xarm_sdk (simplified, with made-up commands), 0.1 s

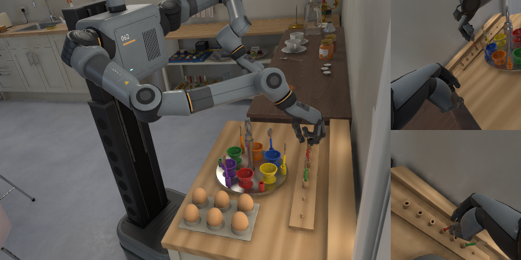R 723 23 114, 1 0 -100, 96 27 1, 11, tips 17 32 123, 25 59 125, 6 59 125, -13 41 66. L 460 198 162, 0 -1 -100, -100 0 0, 23, tips 17 -27 123, 25 -66 125, 6 -66 124, -13 -41 67. Base. Camera 971 -782 655, -56 66 -50, 81 57 -14
right.set_servo_cartesian([722.6, 22.8, 114.3, 179.5, 0.4, 105.7])
right.set_gripper_position(97)
right.move_thumb(16.8, 31.6, 123.3)
right.move_index(24.5, 58.7, 125.0)
right.move_middle(5.6, 59.4, 124.6)
right.move_ring(-13.2, 40.7, 66.3)
left.set_servo_cartesian([460.4, 198.0, 161.9, -179.9, -0.5, -90.3])
left.set_gripper_position(200)
left.move_thumb(17.2, -27.2, 123.3)
left.move_index(25.3, -66.5, 124.6)
left.move_middle(5.6, -66.0, 124.1)
left.move_ring(-13.1, -40.5, 66.6)
base.move(0.0, 0.0, 0.0)

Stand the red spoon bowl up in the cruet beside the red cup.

right.set_servo_cartesian([722.5, 22.8, 114.6, 179.5, 0.4, 105.7])
right.set_gripper_position(34)
right.move_thumb(16.8, 34.6, 123.3)
right.move_index(23.5, 52.7, 125.0)
right.move_middle(5.6, 54.4, 124.6)
right.move_ring(-13.4, 40.8, 65.8)
left.move_thumb(17.3, -27.1, 123.3)
left.move_index(25.2, -66.5, 124.5)
left.move_middle(5.6, -66.1, 124.1)
left.move_ring(-13.2, -40.5, 66.0)
